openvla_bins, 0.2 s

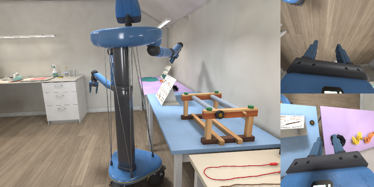R 387 -398 2239, -37 77 52, -15 -60 79, 36. L -536 -18 2047, -15 93 34, -99 -15 -4, 60. Base. Camera 1371, -3 -97 -23

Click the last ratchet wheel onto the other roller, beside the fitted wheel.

128 142 131 128 128 128 98 129 142 131 128 128 128 163 128 128 128
